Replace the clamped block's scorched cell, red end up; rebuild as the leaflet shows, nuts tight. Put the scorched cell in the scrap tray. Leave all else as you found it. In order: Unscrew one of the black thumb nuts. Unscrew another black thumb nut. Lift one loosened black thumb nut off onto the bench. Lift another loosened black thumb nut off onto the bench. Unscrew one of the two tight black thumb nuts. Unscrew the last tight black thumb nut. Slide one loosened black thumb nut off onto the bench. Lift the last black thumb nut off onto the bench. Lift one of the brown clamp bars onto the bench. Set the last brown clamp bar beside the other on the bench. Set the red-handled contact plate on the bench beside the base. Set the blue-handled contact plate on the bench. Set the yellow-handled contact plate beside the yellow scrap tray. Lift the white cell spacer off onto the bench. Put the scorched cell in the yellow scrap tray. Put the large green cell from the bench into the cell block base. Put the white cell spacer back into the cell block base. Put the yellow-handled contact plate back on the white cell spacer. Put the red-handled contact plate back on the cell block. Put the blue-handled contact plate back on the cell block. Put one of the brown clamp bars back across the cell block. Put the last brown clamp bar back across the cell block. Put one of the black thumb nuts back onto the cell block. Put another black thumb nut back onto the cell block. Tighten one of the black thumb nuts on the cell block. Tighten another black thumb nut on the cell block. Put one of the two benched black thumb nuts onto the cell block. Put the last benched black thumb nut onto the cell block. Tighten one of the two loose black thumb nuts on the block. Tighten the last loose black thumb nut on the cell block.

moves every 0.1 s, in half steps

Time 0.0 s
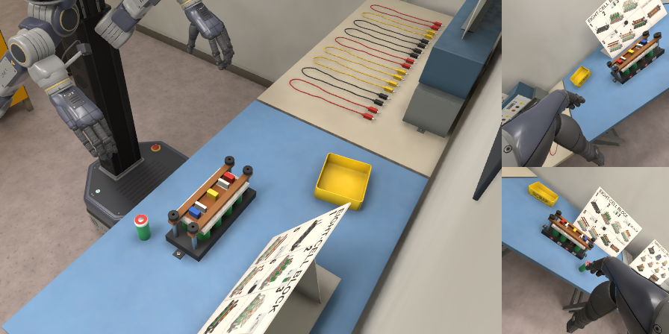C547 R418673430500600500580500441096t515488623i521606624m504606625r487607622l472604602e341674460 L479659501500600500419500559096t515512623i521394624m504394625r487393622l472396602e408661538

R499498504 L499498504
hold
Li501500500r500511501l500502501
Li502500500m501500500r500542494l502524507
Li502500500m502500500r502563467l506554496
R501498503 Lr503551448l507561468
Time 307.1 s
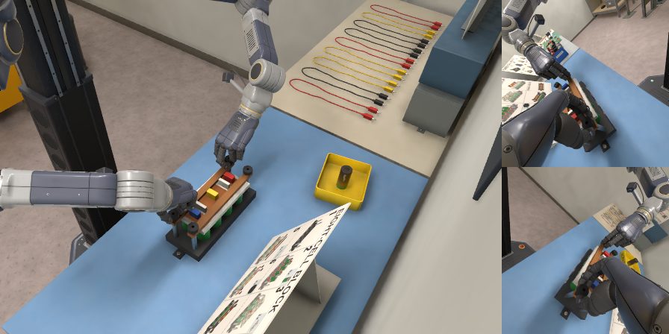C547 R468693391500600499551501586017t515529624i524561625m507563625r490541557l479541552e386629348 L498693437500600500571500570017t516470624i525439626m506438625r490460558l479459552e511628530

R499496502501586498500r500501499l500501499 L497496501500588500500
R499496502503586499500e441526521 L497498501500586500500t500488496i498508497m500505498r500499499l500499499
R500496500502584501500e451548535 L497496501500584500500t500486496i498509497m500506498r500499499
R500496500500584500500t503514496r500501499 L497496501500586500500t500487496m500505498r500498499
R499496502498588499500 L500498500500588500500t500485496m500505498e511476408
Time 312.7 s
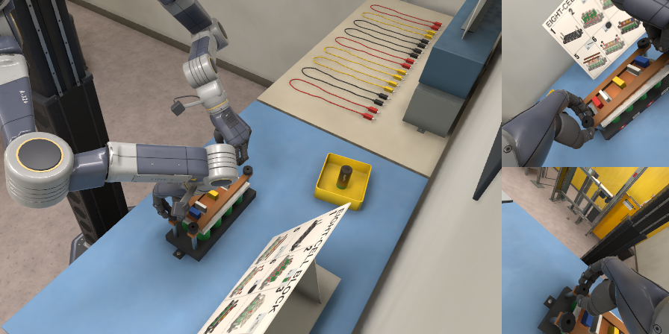C547 R468693391500600499416500554017t515530624i524563626m506562625r490540562l479539556e427620356 L498694437500600501433499574018t516469624i524436626m506436625r490460562l479461556e479661531

R497498501500602500500t502513497i498491498m500493498r500500497l500500498e423524467 L500496500499602502500t500490497i499507498m500506498l500500498
R497498501501596498500t502513496i498491497r500500497l500500498 L500496500499598502500t500488497i499508498r500500497l500499498
R499498502501590498500t502514496l500500498e417520476 L498494499499592502500t500487496m500507497r500500497l500499498
R499498502501586498500r500501497l500501498 L499496497497586501500l500499498e576406490
R497498501500584500500 L496496499497582501500t501488496r500499498l500499498
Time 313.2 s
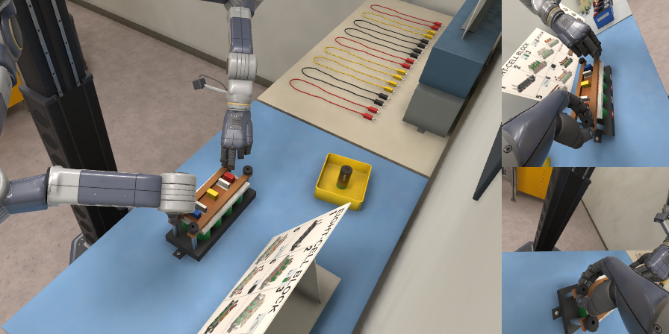C547 R468693391500600499488501599017t515530624i524562626m506562625r491541558l479540553e405626348 L498694437500600502514498599018t515469624i524437626m506437625r491460558l479459553e503634539

R497498501500584500500 L496496500497582501500e539464463
R499498502501584498500r499501499l500501498 L496498500499586502500
R499498502501586498500e421506500 L495496502499590502500r499499499l500499499
R499496502500588500500 L495496502499590502500
R499496502500588500500r500501499 L495498502499588502500
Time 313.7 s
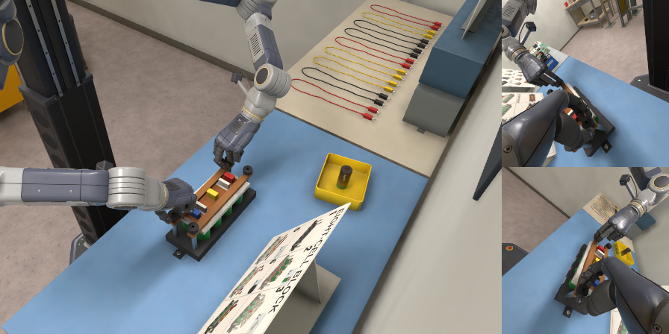C547 R468693391499600499558501582017t515530624i524562626m506561625r490542557l478541551e382628348 L498694437500600501577499564018t515470624i524438625m506437625r490458557l478458551e512629525

R499496502500586500500e441528521 L497498503499586502500t502489497i498506498m500505498r500499499e525488415
R500496500500584500500e449552534 L497496503499584502500t502486496m500506498
R500496500500586500500 L497498503500586500500r500499499
R500496500498588499500e471586566 L497498503500588500500t501488497m500505498e509478407
R497498501498592499500 L497498503500594500500t501486496m500506498
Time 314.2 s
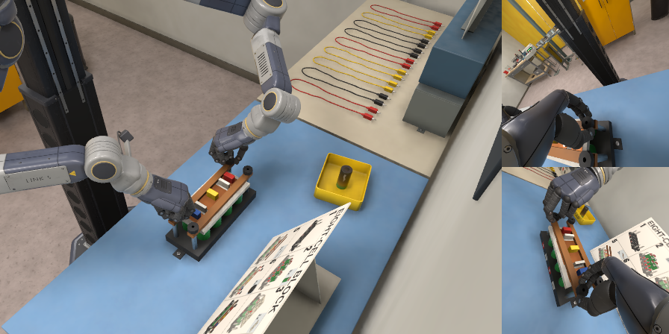C547 R468693391499600500600501505017t515529624i524562625m506561625r490542556l478542551e369643359 L498694437499600500598501478018t515470624i523438625m506437625r490457556l478458551e517625502

R497498503498598499500 L497498503500598500500e499474406
R497500503498604499500 L499498504500602500500m500505498
R499500502498608499500 L499498504501608498500e489472421
R499500504497586501500 L499498504501584498500
R497500503499542502500 L499498504501540498500
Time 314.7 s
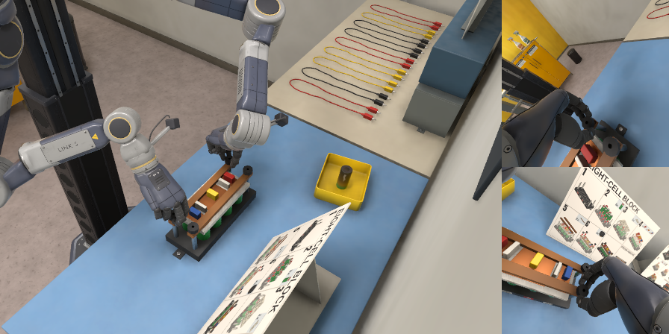C547 R468693391501600500569499427017t513529624i524561625m506561625r490542556l478542551e376667388 L498694437499600500548501412018t516470624i523437625m506438625r490457556l478458551e515618482

hold
L499498504500502500500
hold
Rt505516496r500501500
Rt502508498i499496499m500497499 Lt500493498i500503499m500502499
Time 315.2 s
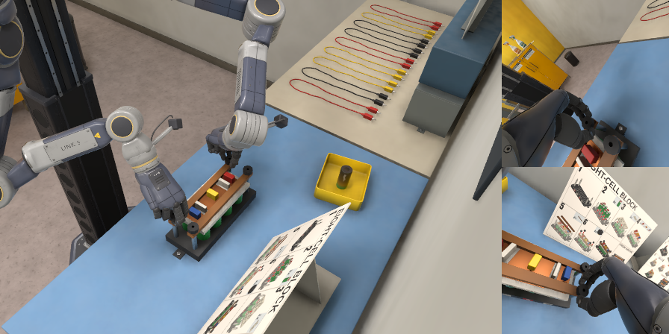C547 R468693391501600500568500427017t514529624i524561625m506561625r490543556l478542551e377668390 L498694437499600500547501411018t516471624i523438625m506438625r490457556l478458551e515618481

R497500503499498502500t499500500i500499500m500500501r500499500 Lt501500500i500499500m500501500
R497500503499496502500t499498500i500501500m500502500r500499500 L499498504501496498500t500502500i500498500m500499500
R497500503500492500500t499497500i500503500m500503500 L499498504501490498500t500502500i500497500m500497500
R497500503500466500500t500496500i500504500m500504500 L499498502500466500500t500503500i500496500m500496500
R497498501500426500500t500496500i500506500m500507500r500499502l500499501 L499500502500428500500t500504500i500495500m500494500r500501502l500501501e507516543
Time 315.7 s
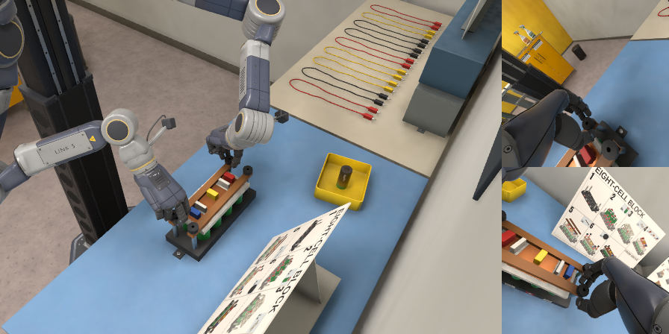C547 R468693391500600500581500442026t513525624i524566626m506566626r490542556l478541551e375666385 L498694437500600501563501422026t516475624i524433625m506434625r490457556l478458551e515619483

R498498499500402500500t501498500m500507499r500497503l500498505 L500500500498404499500t499503500r500503503l501502505
R500496500500398500500m500504499r500499506l500499504 L500498500498398499500t499501500r500502506l500501503e509522580
R502496501502402501500t501500500m500501500l500499503 L497498501500400500500i500499500r500501504l501502505
R502496501503408499500m500499500r500500503l501499504e517392404 L499498502500408500500r500500503l500501504e498522587
R502496501501412498500r500500502l501499504 L499500504500414500500r500500502
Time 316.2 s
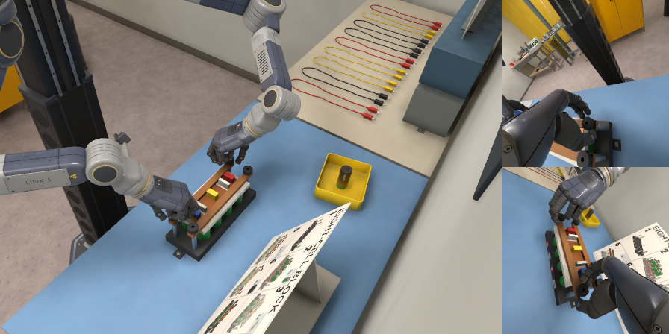C547 R468693391499600499596501529031t514523624i524570626m506570625r490540563l478539557e370640356 L498694437500600501600500504031t515476624i524430625m506430625r490460562l478461558e516625504

R501496503501416498500r500500502e544422446 L499498504500416500500r500500502e487518585
R500498504503418499500r500500502 L497498501498418499500r500500502l501500501
R499500504503416499500r500500502l500500501 L497498501499416497500r500500502l501500501e476512581
R497500501501414498500r500500502 L497498503501414498500r500500502
R497498501501412498500 L499498502500414500500e474502569
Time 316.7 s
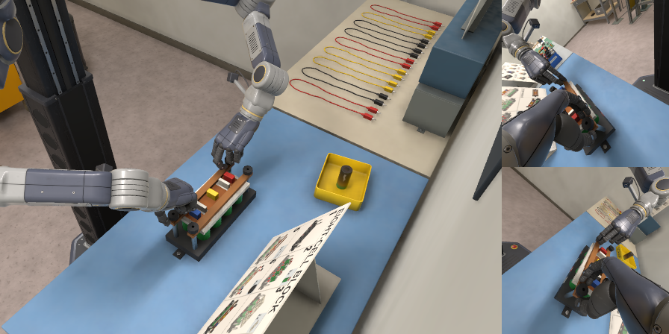C547 R468693391500600499545501589031t514523624i524570626m506570625r490540566l479539559e384628348 L498694437500600501566499575031t515476624i524430625m506430625r490460565l479461559e511629527

R499498504502412501500 L499500502500414500500
R499500502500414500500 L497498501500414500500e471512549
R500500500500416500500 L498498499498416499500e457542540
R498498499500416500500 L500498500498416499500e445564527
R497498501498414499500 L501498503501414498500
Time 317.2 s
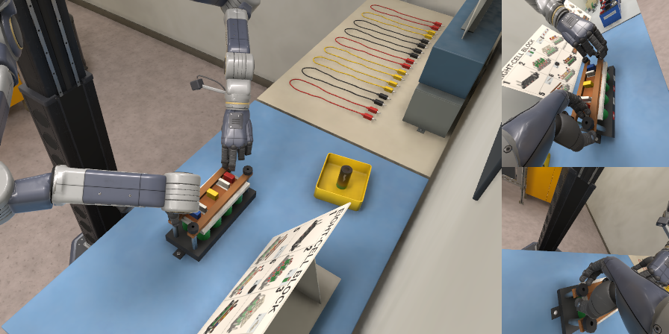C547 R468693391500600500465500594031t514523624i524570626m506570625r490540566l479539559e406626349 L498693436499600501492499600031t515476624i524430625m506430625r490460566l479461559e500637540

R497500501498410499500e587480524 L499500504501410498500
R498500499500404500500e591474530 L496502505501402498500
R498502499499398502500 L496502505503396499500
R498500499498394499500e578474538 L500502500503392499500
R498500499500404500500 L500502500503400497500
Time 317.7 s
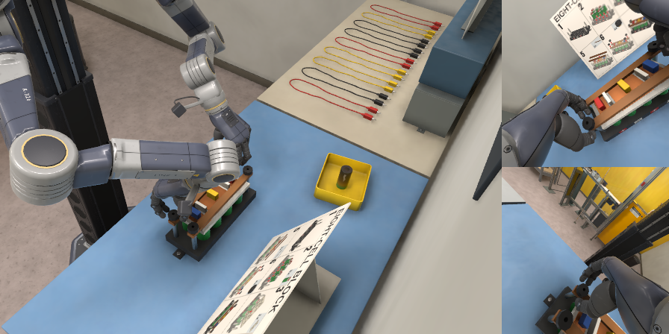C547 R468693391500600500404500527031t514523624i524570626m506570625r490540566l479539559e429619357 L498693436499600499414500551031t515476624i524430625m506430625r490460566l479461559e477663529

R498500499500442500500 L495504502503440497500
R497500501
hold
L499502504502500501500
hold
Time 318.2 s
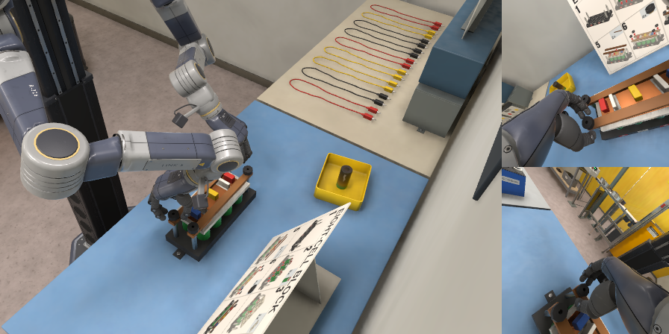C547 R468693391500600500401500511031t514523624i524570626m506570625r490540566l479539559e432618359 L498694437500600500407500536031t515476624i524430625m506430625r490460566l479461559e470668521

hold
R497500501t501505500i499494500m500495500 Lt500495500i500505500m500505500
L497498501500502500500
R497500503t500505500i500494500m500495500 Lt500495500i500505500m500505500
Rt500504500i500494500m500495500 L497498501t500495500i500505500m500505500
R497498501500502500500t500499500i500498500m500495500 Li500505500m500505500
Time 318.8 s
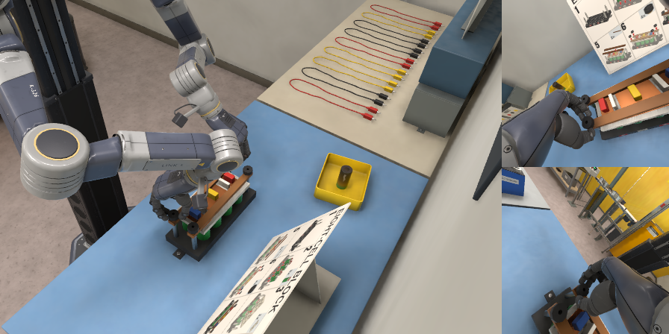C547 R468694391500600500401500511021t515528625i524563626m506564625r490540566l479539559e432618359 L498694437500600500407500537021t515471625i524436626m506436626r490460566l479461559e470668521

Rt500499500m500495500 L497500501500502500500t500499499i500501499m500501499
R497500501500502500500t500504499i500495498m500499499 L497500503t500493498i499503499m500503498r500500499
R499500502500510500500t501509498i499493498m500497498r500500498l500500499 L496500505500510500500t501488496i499505498m500505497r500500497l500500497
R500498500500548500500t501513497i499492498m500496498r500500497l501500497e481504487 L497498503500548500500t501486496i499507498m499507497
R499498502500588500500t501511497 L499496502500588500500i499508497m499508497r500500497l501500497
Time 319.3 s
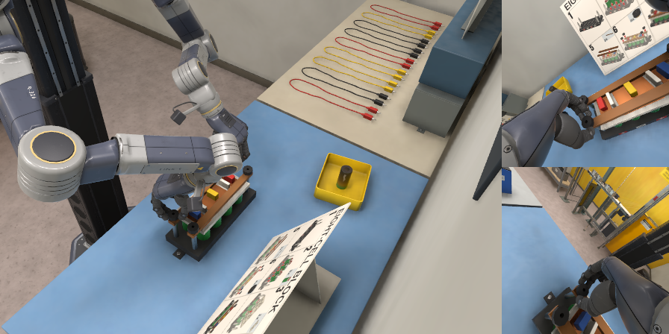C547 R467694391500600500404500527018t514528624i524562626m506562625r490540564l479539558e430618357 L498694437500600501414500552018t516469624i524436625m506436625r490460563l479461557e474665526

R499498502500602500500t502511497m500495498r500500497l501501497 L501496503499602502500i499508498r500500497l501499498
R497498501500602500500t503510498r500500497l501501497e425524468 L500496500499602502500l501499498
R497498501500596500500r500500497 L501494498499596502500t499488497r500500497l500500498
R497498501500590500500t503511497r500500497l500500498e419518476 L501494498499590502500l500500498
R497498501501586498500t503513497i498492498r500500497l500500498 L499494497497586501500r500499497l500500498e576402490
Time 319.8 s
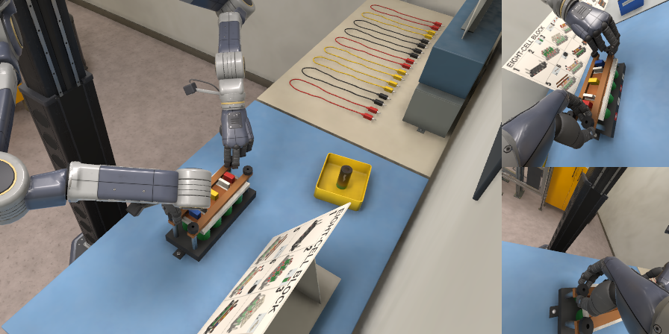C547 R468694391499600500465500594018t514529624i524562626m506561625r491540560l479540554e410625349 L498694437500600502490498599018t516470624i524437625m506437625r490460559l479460554e499638540

R497498501501584498500t503511498i498493498l500500498 L498496499497584501500
R497498501500584500500r500501498l500501498 L496496499497584501500t499487496l500499498
R497498501500584500500m500496498e418512497 L496496500497586501500
R497498501498586499500t503512496i499492497 L496496500497588501500r499499499
R499496502498588499500t503511497r499501499l500501499 L496498500499590502500
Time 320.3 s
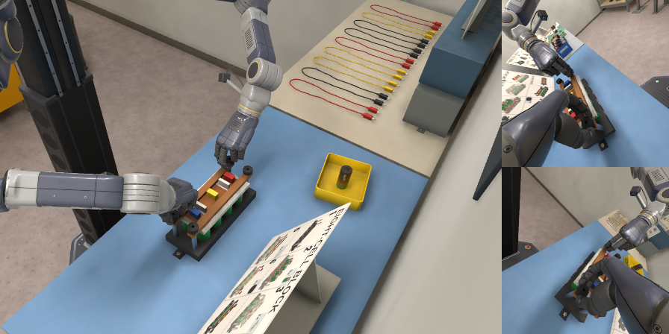C547 R468694391500600500536501593018t515529625i524562626m506561625r491541557l479541552e386628348 L498694437500600501558499581018t515470624i524438625m506437625r490459557l478459551e510628530

R499496502500588500500t503513496m499495498 L496498500499588502500
R497496501501584498500t503514496i498491497r499501499e442524519 L497496501500586500500t501486496i499506498r500498499l500499500
R497496501501584498500t503515496m500495498r500502499e449546532 L497498501500584500500
R497496501500586500500e458568549 L497498501500586500500
R497496501500588500500i498490497 L497496501500588500500
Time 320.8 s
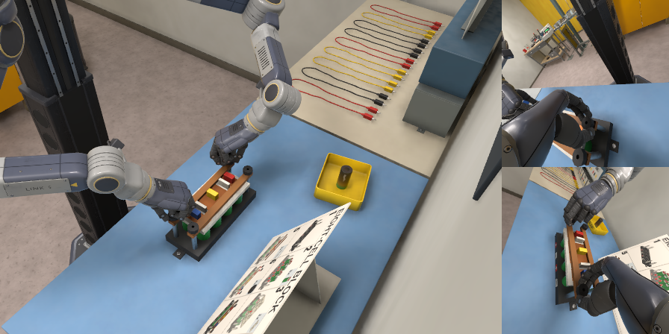C547 R468693391499600500595501530017t515529624i524562626m506561625r490543556l478542551e370638355 L498694437500600500600500504018t515470624i524438625m506437625r490457556l478458551e516626507

R497498503500592500500 L497498501500594500500e505474406
R494498504497598501500 L497498501500598500500
R496498505497604501500 L497498503500602500500e493472410
R499500504498608499500 L497498503500606500500t499486496m501505498
R499500504499586502500 L497498503501584498500
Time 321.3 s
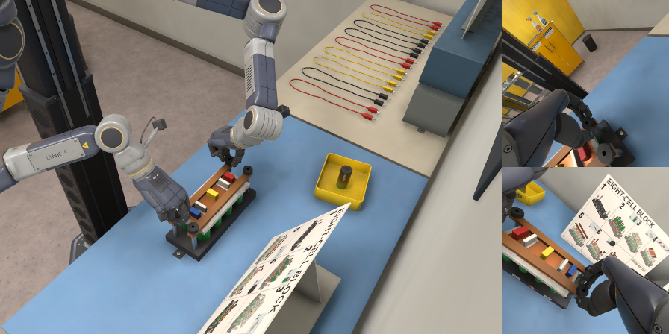C547 R468693390501600500580499440017t514528625i524561626m507561625r490543556l478542551e373664383 L498694437499600500562501422018t516470624i524438625m506438625r490457556l478458551e515619484

R496500505499542502500t505516495i499492497 L497498503501542498500
hold
hold
hold
Rt503508498i499496499m500498499 Lt499493498i499503499m500503499
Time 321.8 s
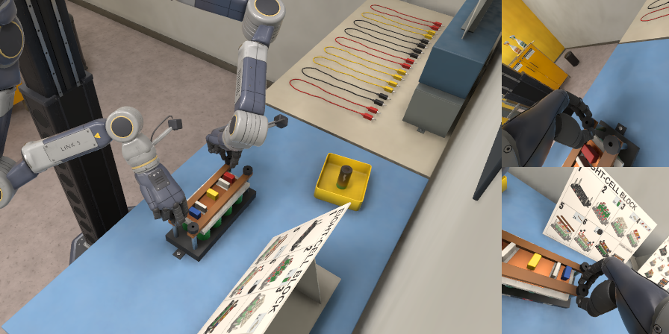C547 R468694390501600500568499426017t514528624i525561626m507561625r490543556l478542551e377668389 L498694437500600501547501412018t516470624i524438625m507437625r490457556l478458551e515618481

R498500506499496502500t499500500i499500500m500499500 Lt499500500i500501500m500501500
R496500505499492502500t500498500i500501500m500502500 L497498503500494500500t500502500i500499500m500498500
R496500505501482503500t500498500i500503500m500503500 L497498503498482499500t500502500i500497500m500497500
R497500503501446503500t501497500i500503500m500504500 L499500502499446497500t500503500i500496500m500496500e507508533
R497498503499412502500t501495500i500508500m500506500r500499502l500499501 L499500502501410498500t500504500i500494500m500495500r500501502l500501501
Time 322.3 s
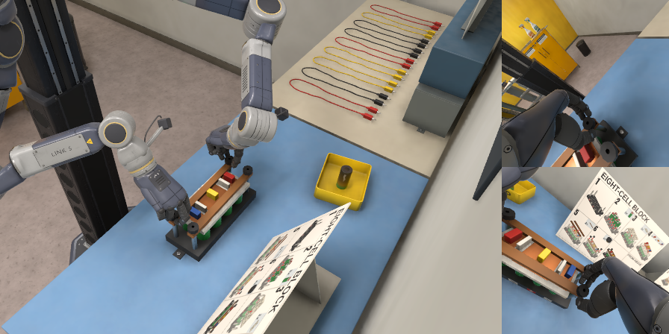C547 R468693391500600500586500449025t514525624i524565626m507565625r490543556l478542551e374664382 L498694437500600500570500429026t516475625i524434625m507434625r490457556l478458551e515619484

R496498500499398502500t501498500i500506500m500506500r500497503l500498505 L501500503500398500500t499503500r500503503l501502505e510522576
R499500497502396501500m500504500r500498506l500499504 L501500503500398500500t499501500r500501505l500501503
R503498499502404501500r500499504l500499503 L499498502500404500500r500501503l501501505e499524587
R502496501500412500500l501499504e527392412 L499498502498412499500r500500502l501501504
R499498502501414498500i499500499r500500502l501499504 L499498504498416499500r500499504
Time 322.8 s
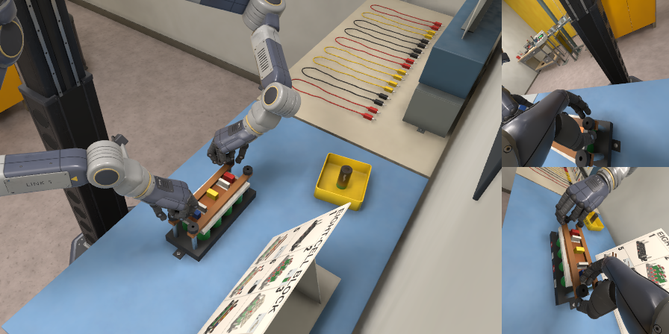C547 R468693391499600499593501537031t515523624i524570626m507570625r490540562l479539557e371637354 L498694436500600500599500512031t515476625i524430625m507431625r490459561l479460558e516626507

R497500501503416499500r500500502e546436457 L499498504500418500500r500499503l500501502e484516584
R497500501502418501500r500500502 L499498502500418500500r500500502
R497500503502414501500r500500502l500500501 L497500501500416500500r500501502l500500501e477508579
R497500501501412498500r500500502 L497500503501414498500
R499500502501412498500r500500502 L499498502501412498500
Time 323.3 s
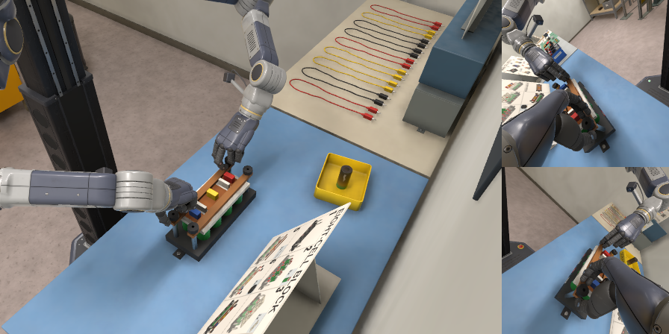C547 R468693391500600499537500593031t515523624i523570625m507570625r490540565l479539559e386628347 L498694437500600501560499580031t515476625i524430625m507431625r490459565l478461559e511629529

R499500502500412500500 L498498499498412499500
R498498499500414500500e590484504 L497498501498416499500e464528544
R498498499500418500500 L499498502500418500500e451554533
R498500499500416500500 L499498502500416500500
R497500501499414502500e590478521 L499498502501412498500
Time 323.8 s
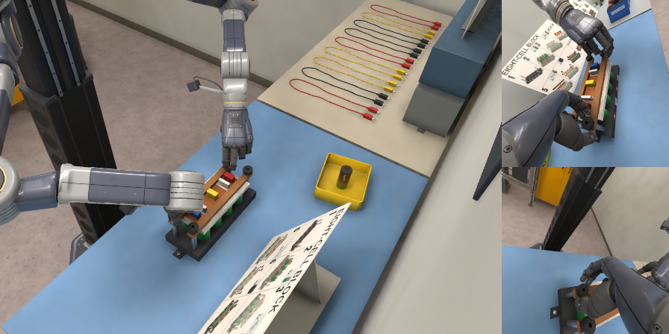C547 R467693391500600500458500591031t515523624i523570625m507570625r490540566l479539559e409625349 L498693437499600500484499599031t515476625i524430625m507431625r490459565l478461560e499639540

R497500501497408501500 L499500504501406498500
R500500500498400499500e588474533 L498502506501398498500
R498500499500394500500 L497504503501392498500
R497500501500394500500e570474537 L499502497503392499500
R497500501500422500500 L498502499503420499500
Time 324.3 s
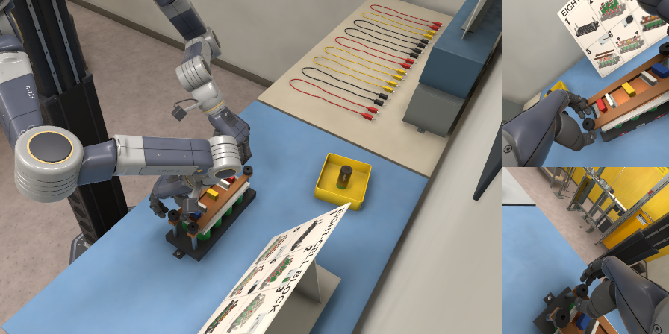C547 R468693391500600500402500519031t515523624i523570625m507570625r490540566l479539559e430618357 L498693436499600499410500544031t515476625i524430625m507431625r490459565l478461560e474665526

R498500499500464500500 L494506504504464500500
hold
hold
L497500503
L497500503500500500500
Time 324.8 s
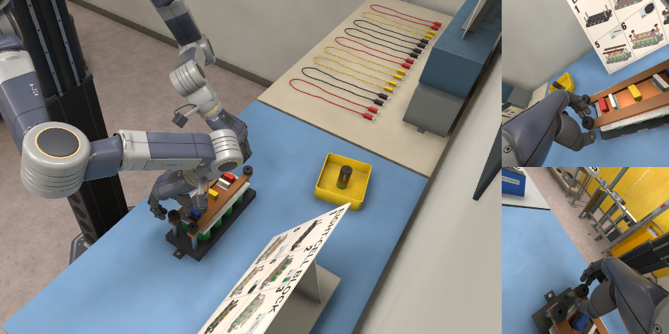C547 R468694391500600500401500510031t515524624i523570625m507570625r490540566l479539559e433617359 L498694437500600500407500536031t515476625i524430625m507431625r490459565l478461560e470668521

Rt500505500i500497500m500495500 Lt500494500i500505500m499505500
L497498501
R499498502t500505500i500497500m500495500 Lt500494500i500505500m500505500
R499498502500502500500t500499500i500497500m500495500 Lt500495500i500505500m500505500
Rt500499500i500497500m500495500 Lt500500499i500505500m500502500
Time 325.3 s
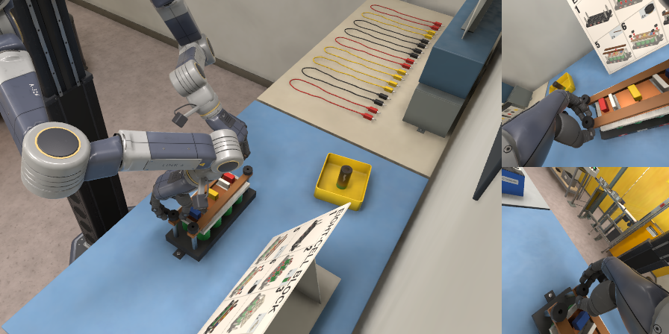C547 R468693391500600500401500511023t515527625i523566625m507564625r490540566l479539559e433617359 L498694437500600500407500536020t515471625i524436626m506436626r490459565l478461560e470668521

Ri500497501m500495500 L497500501501502498500t500496498i499502499
R497500501500502500500i500497501m500501500 L497500501t500490497i499503498m500504498r500500499l500500498
Ri500496500 L497500503500502500500t501484496i498506498m500506497r500500497l501500497
R499498502500512500500i500494500 L497498503500512500500t501484496i499507498m500507497
R499498502500552500500t500503499i500498499m500498499e476508485 L499498502500552500500t501486496r500500497l501499497
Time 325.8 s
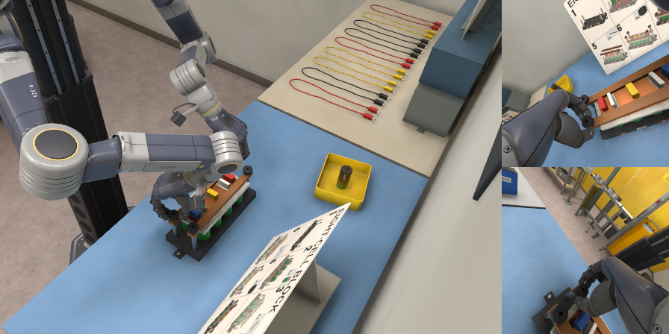C547 R467693391500600500402500521022t515526625i524562626m507564626r490540566l479539559e432618359 L498694437500600501411500545018t515469624i524436625m506436625r490459563l479461557e471667523

R499500502498590499500t501507499i499496499m500495499r500500499l500500499 L501498503499590502500i499508498r500500497
R499500502500602500500t501508498i499496498r500500497l501500497 L501496503499604502500l500500498
R499498502501602498500t501508498m499495498e423524467 L501496498499602502500r500500497l500500498
R499498502501596498500t500509498i499495498m499495498r500500497l501501497 L501496498499596502500
R499498502500588500500t500509498r500500497l501500497e419520478 L499494497497590501500r500499497l500499498
